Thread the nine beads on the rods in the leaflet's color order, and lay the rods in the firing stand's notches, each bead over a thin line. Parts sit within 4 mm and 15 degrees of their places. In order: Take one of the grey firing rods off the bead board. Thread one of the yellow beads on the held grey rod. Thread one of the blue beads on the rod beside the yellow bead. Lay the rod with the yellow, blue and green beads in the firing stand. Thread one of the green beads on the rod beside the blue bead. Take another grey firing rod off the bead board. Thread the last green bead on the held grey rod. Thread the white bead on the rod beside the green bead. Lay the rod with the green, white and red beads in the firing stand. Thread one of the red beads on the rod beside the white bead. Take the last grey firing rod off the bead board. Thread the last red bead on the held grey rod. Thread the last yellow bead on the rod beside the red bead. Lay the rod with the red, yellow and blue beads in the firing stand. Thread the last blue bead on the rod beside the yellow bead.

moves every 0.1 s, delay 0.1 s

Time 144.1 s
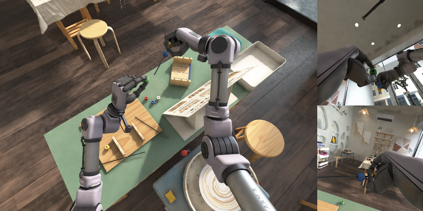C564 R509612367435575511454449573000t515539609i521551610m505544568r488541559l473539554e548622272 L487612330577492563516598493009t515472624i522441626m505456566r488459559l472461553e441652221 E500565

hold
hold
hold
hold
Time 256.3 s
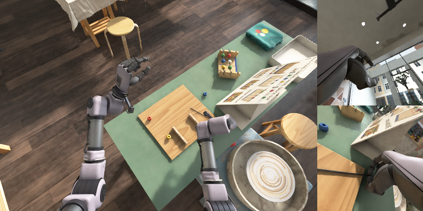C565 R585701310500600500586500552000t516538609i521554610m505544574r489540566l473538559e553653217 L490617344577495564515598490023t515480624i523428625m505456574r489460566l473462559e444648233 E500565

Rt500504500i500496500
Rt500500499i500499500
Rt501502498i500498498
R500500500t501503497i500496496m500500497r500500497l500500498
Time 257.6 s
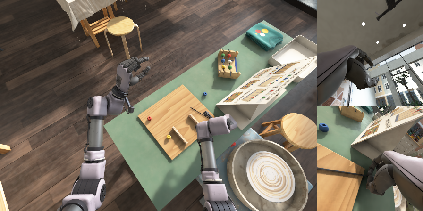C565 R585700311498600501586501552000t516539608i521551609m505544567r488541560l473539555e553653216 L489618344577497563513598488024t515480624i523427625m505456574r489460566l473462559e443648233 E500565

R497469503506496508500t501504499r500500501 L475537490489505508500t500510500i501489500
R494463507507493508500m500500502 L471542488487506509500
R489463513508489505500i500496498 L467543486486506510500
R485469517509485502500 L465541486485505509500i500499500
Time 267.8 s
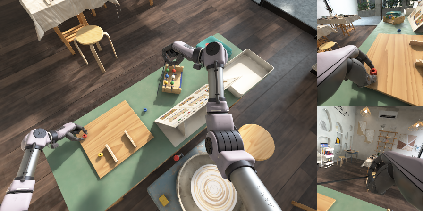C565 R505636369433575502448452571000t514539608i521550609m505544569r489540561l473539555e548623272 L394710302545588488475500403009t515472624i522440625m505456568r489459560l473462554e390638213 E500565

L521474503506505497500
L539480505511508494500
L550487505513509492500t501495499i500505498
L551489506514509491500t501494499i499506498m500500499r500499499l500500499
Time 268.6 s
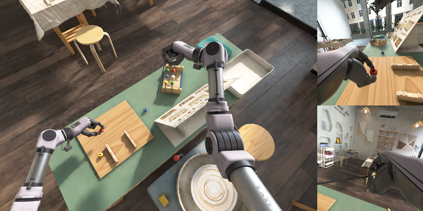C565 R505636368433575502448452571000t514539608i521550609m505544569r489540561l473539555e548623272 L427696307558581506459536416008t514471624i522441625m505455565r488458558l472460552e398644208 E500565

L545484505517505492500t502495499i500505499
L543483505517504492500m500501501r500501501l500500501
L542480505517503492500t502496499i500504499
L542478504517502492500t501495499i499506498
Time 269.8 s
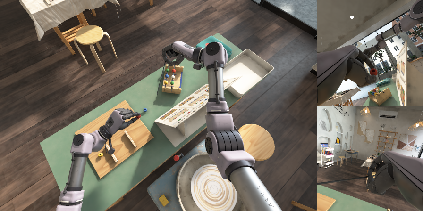C565 R505636368433575502448452571000t514539608i521550609m505544569r489540561l473539555e548623272 L474665314577539551477591465008t515472624i522441626m505456565r488458558l472460553e424655204 E500565

L522463502515492492500t501494498i499506498
L519463503515491492500t501495499i500505498
L517461502514490492500t501496499
L514463501513490493500t501495499m500500501r500500501
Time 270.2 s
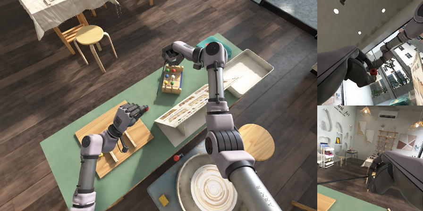C565 R505636369433575502448452571000t514539608i521550609m505544569r489540561l473539555e548623272 L484649316572519566490598484008t515472624i522441625m505456565r488458558l472460553e435656203 E500565

L510470501510492494500i500504499
L506479500507494496500l500501501
L502488500
L500496500501499499500
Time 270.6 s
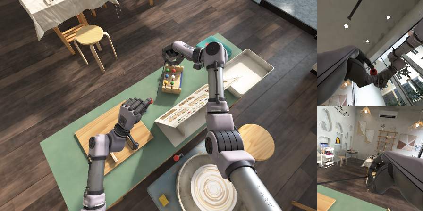C565 R505636369433575502448452571000t514539608i521550609m505544569r489540561l473539555e548623272 L488635317564502576499600498009t515472624i522440625m505456566r488458559l472460553e443657202 E500565

hold
hold
L511502502501500500500
L520503504
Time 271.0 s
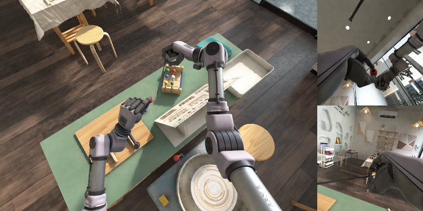C565 R505636368433575502448452571000t514539608i521550609m505544569r489540561l473539555e548623272 L488634317564501577500600499009t515472624i522440625m505456566r488458559l473461554e446657202 E500565

L518501508
L510500512
L503500514
L503500514
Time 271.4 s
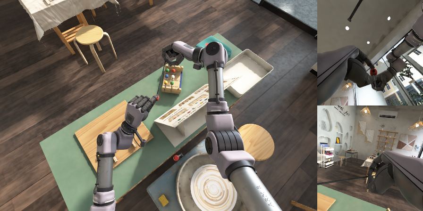C565 R505636369433575502448452571000t514539608i521550609m505544569r489540561l473539555e548623272 L494635320564500577500600500009t515472624i522440625m505456566r488458559l473461554e451656205 E500565

L503500513
L502500512
L501500507500500500500
L500500502
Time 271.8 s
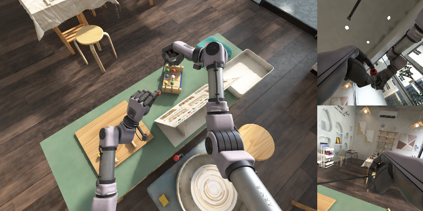C565 R505636369433575502448452571000t514539608i521550609m505544569r489540561l473539555e548623272 L495635325564500577500600500009t515472624i522440625m505456566r488458559l473461554e452656211 E500565

hold
hold
L503500513
L505500526
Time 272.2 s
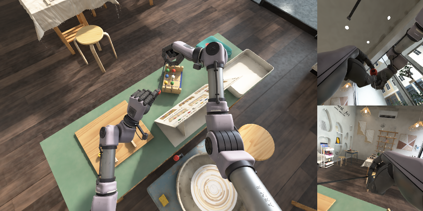C565 R505636368433575502448452571000t514539608i521550609m505544569r489540561l473539555e548623272 L495635326564500577500600500009t515472624i522440625m505456566r488458559l473461554e452656213 E500565

L507499535
L508500536
L508500536t502494499i500506498
L508499537t502492498i500507497m500500499r500500499l500499499
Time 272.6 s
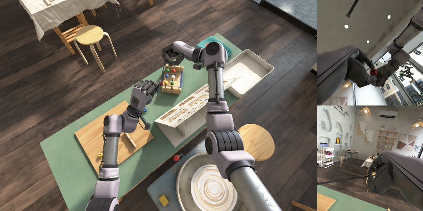C565 R505636369433575502448452571000t514539608i521550609m505544569r489540561l473539555e548623272 L498635339564500577500600500009t515472624i522440625m505456566r488458559l473461554e452653225 E500565

L507499537t501491498i499508497m500499498r500499498l500499498
L507500537t501490497i499509497
L506500532t501489497i499510497m500499498r500499498l500499498
L505500525m500500498
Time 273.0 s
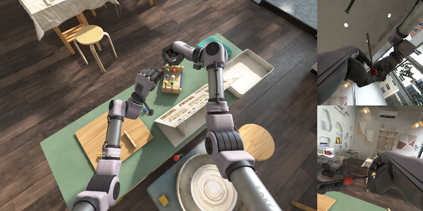C565 R505636369433575502448452571000t514539608i521550609m505544569r489540561l473539555e548623272 L502635356564500577500600500008t514471624i522441625m505455564r488457557l472460552e452645246 E500565

L503500514t502492498i499509497
Lt503496499i500505498
L500500500499500500500t503497500i500504499m500500502r500501501l500501501
Lr500501502l500501502
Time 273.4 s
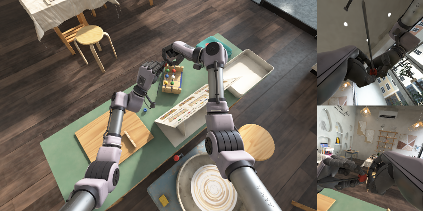C565 R505636369433575502448452571000t514539608i521550609m505544569r489540561l473539555e548623272 L503634361564500577500600500008t514471624i522441625m505455563r488457556l472460551e452642250 E500565

Lt501495499m500501503
Lt500496499i500503499
L500501500t500499500i500501500m500500499r500500499l500500499
L499501500t500501500i500500499
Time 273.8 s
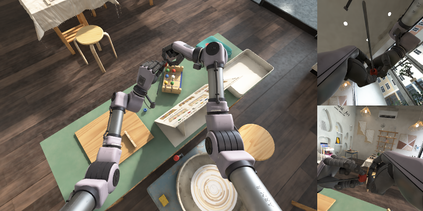C565 R505636368433575502448452571000t514539608i521550609m505544569r489540561l473539555e548623272 L503634361564500577500600499009t515472624i522440626m505456566r488458558l472460553e452643250 E500565

Li500499500
Lt500501500
L500501501t500501500i500498500
Lt500503500i500497500
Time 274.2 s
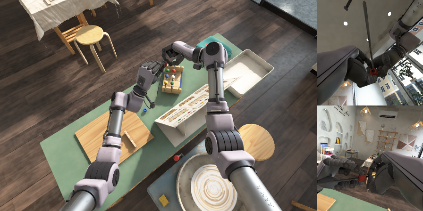C565 R505636368433575502448452571000t514539608i521550609m505544569r489540561l473539555e548623272 L502635361564500577500600499011t515473624i522439626m505455564r488458557l472460552e452643250 E500565

L499501500t500506500i501492500m500501503r500501502l500501502
L498501500t500509500i501489500m500501506r500501505l500501504
L496501501t500511500i501487500m500501507r500501505l500501505
L492500501t500512500i501488500m500500506r500501506l500501505
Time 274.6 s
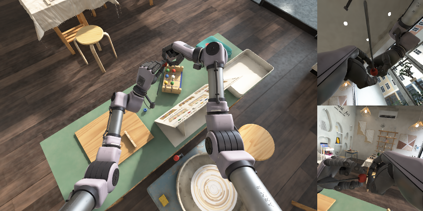C565 R505636368433575502448452571000t514539608i521550609m505544569r489540561l473539555e548623272 L502635361564500577500600499020t515479624i522432626m505456567r488459559l473461553e451643250 E500565

L482503500499500501500t500511500i501489500m500500504l500501504
L472509497498501501500t500506500m500500503r500500503
L464520491494503502500t500502500r500500502
L462531485491505504500t500499500
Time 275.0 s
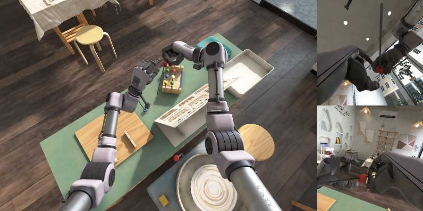C565 R505636368433575502448452571000t514539608i521550609m505544569r489540561l473539555e548623272 L495637361564502577499600498039t515491624i524418626m505457573r489460565l473462559e447644249 E500565

L464537480488506505500
L467538478487506505500
L468537476486505505500
L469536475486505505500
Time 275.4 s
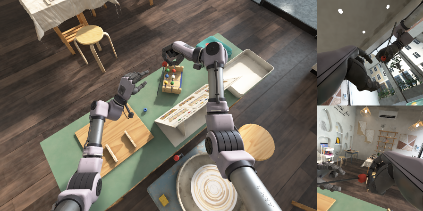C565 R505636368433575502448452571000t514539608i521550609m505544569r489540561l473539555e548623272 L479654352570520568491598480039t515491624i524417626m505457574r489460566l473462559e433649237 E500565

L468536473485505506500
L468535471484504506500
L468533470483503505500
L468532469483503505500
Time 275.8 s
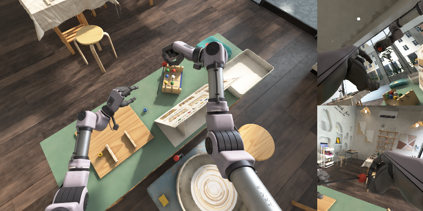C565 R505636369433575502448452571000t514539608i521550609m505544569r489540561l473539555e548623272 L465669340571540557481590460039t515491624i524417625m505457574r489460566l473462559e422651226 E500565

L467530467483502506500
L467527466482502506500
L468524465482501506500
L467522464482500506500
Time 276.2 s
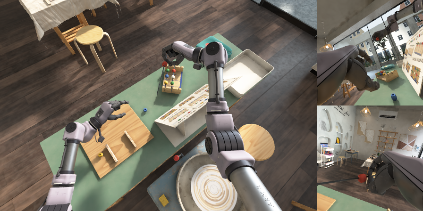C565 R505636368433575502448452571000t514539608i521550609m505544569r489540561l473539555e548623272 L451682325569559542473575439039t515491624i524417625m505457574r489460566l473462559e411650213 E500565

L467520463481499506500
L468517463481499506500
L470513463482498506500
L471510462482498507500
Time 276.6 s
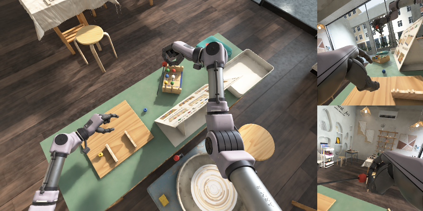C565 R505636368433575502448452571000t514539608i521550609m505544569r489540561l473539555e548623272 L439690311564572527469556423039t515491624i524417625m505457574r489460566l473462559e403647203 E500565

L472507461481497507500
L474503463482496507500
L477500463482495507500
L481499462482495507500
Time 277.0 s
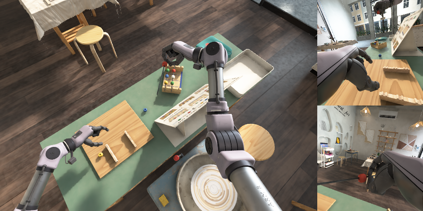C565 R505636368433575502448452571000t514539608i521550609m505544569r489540561l473539555e548623272 L427693294555583509469530410039t515491624i524417625m505457574r489460566l473462559e391639191 E500565

L485502462483494507500
L488507465485494506500
L494516477490496504500
L499522490495499501500
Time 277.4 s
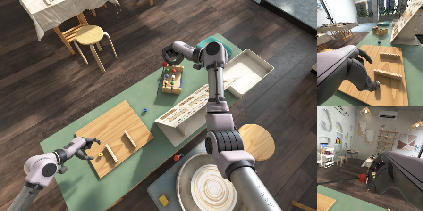C565 R505636368433575502448452571000t514539608i521550609m505544569r489540561l473539555e548623272 L419695276546588491475502403039t515491624i524417626m505457574r489460566l473462559e383629180 E500565

L502516498
L501506500
hold
hold
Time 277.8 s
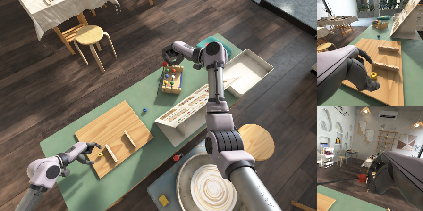C565 R505636368433575502448452571000t514539608i521550609m505544569r489540561l473539555e548623272 L419701275546588489476500403039t515491624i524417625m505457574r489460566l473462559e386632180 E500565

hold
L502511503t500499500i500502500
L504522505500500501500t500496500i500506500
L505525505t500492500i499509500
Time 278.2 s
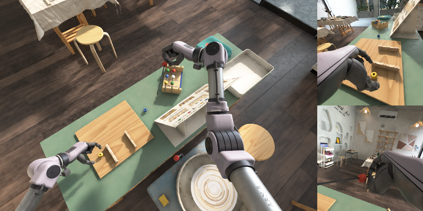C565 R505636368433574502448452571000t514539608i521550609m505544569r489540561l473539555e548623272 L419704276546588489476500403038t515490624i524418626m505457574r489460566l473462559e391636182 E500565

L502521502t500490500i499511500
L499511501t500491500i499511500
L500504500t500491500i499511500
Lt500491500i499511500
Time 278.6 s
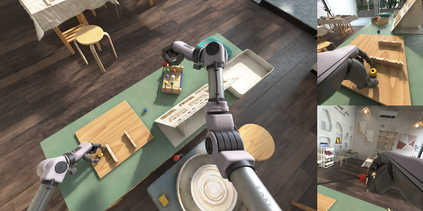C565 R505636368433575502448452571000t514539608i521550609m505544569r489540561l473539555e548623272 L420711277545588489476500403021t515480625i522431626m505457574r489460566l473462559e396640183 E500565

L500500500t500490500i499511500
Lt500489500i500505500
Lt500495500
Lt500497499i500505498m500500499r500500499
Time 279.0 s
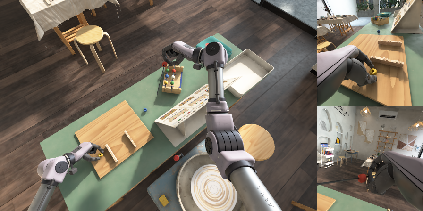C565 R505636368433575502448452571000t514539608i521550609m505544569r489540561l473539555e548623272 L420711277545589489476500403008t515471625i522439626m505457574r489460566l473462559e396640183 E500565

Lt500494497i499511496m500500497r500500497l500500498
Lt501492497i499513495
Lt501490497i499511496m500500497r500500497l500500497
Lt502488497i499512496m500500497r500500497
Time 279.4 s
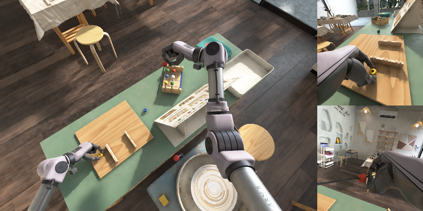C565 R505636368433575502448452571000t514539608i521550609m505544569r489540561l473539555e548623272 L420711277545589489476500403008t514472624i521441625m505457571r489460563l473462557e396640183 E500565

Lm500500497l500500498
L500498500m500500497r500500497l500500498
L502486501501501499500i499511496m500500497r500499497l500500498
L505473502502502498500
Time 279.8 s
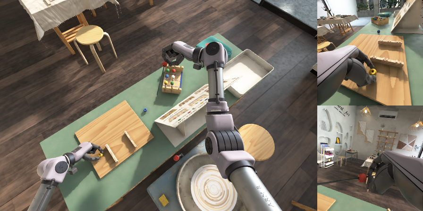C565 R505636369433575502448452571000t514539608i521550609m505544569r489540561l473539555e548623272 L421710277545589489476500403007t514472624i521442625m505457568r489460560l473462555e394639183 E500565

L518471505507505496500t503488497m500500497r500499497l500499498
L532477509512508492500
L541483511515509490500t503489498i499509497m500499497r500499498l500499498
L540485513516509490500t503488497i499511496
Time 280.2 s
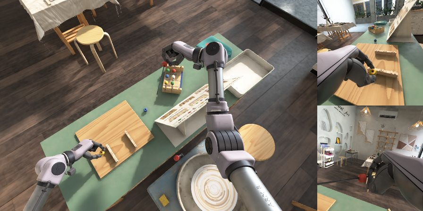C565 R505636368433575502448452571000t514539608i521550609m505544569r489540561l473539555e548623272 L428700279550587494469511405007t514471624i521442625m505457565r488459557l473462553e393638182 E500565

L537485514516507491500r500498499l500499499
L537484515517506491500t503488497m500499499l500499499
L537483515518505492500
L535482515518504492500t503489497i499511496l500499499
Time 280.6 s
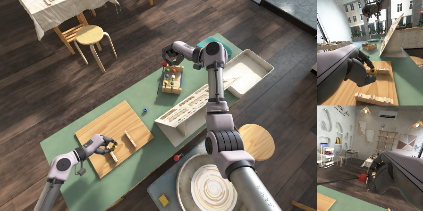C565 R505636368433575502448452571000t514539608i521550609m505544569r489540561l473539555e548623272 L445693285560579508462537415008t514471624i521441625m505455563r488457556l472461551e401644184 E500565

L533480516518503492500t503488497i499512496
L532478516518502492500
L531476517519501492500
L530475516519500493500
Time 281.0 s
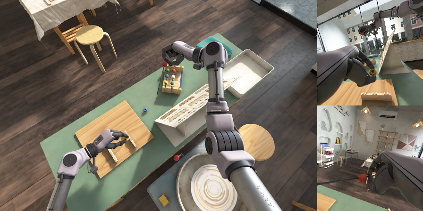C565 R505636369433575502448452571000t514539608i521550609m505544569r489540561l473539555e548623272 L461683293570566526465564432008t514471624i521441626m505455562r488457555l472460551e413650188 E500565

L529472517519499493500
L527471517518498493500
L524469517518497493500
L523468516518496493500
